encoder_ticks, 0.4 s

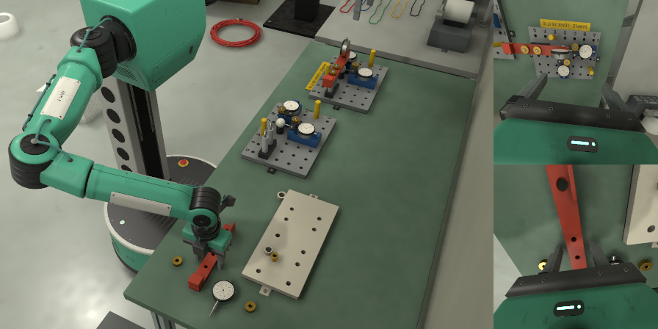R joints 88 66 -104 94 -92 74 -70, 577 -454 14, 0 0 -100, 99 14 0, 54. L joints 104 71 -86 93 95 -106 23, 551 501 273, 0 0 -100, 0 100 0, 110. Torso joints 600. Base. Camera 1019 -975 1028, -38 60 -71, 85 53 0
3046,2795,863,3115,1000,2887,1254,54,3227,2857,1069,3110,3134,837,2312,110,600,0,0,2048

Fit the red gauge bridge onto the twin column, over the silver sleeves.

3047,2795,863,3115,1001,2888,1254,20,3227,2857,1069,3110,3134,837,2312,110,600,0,0,2048
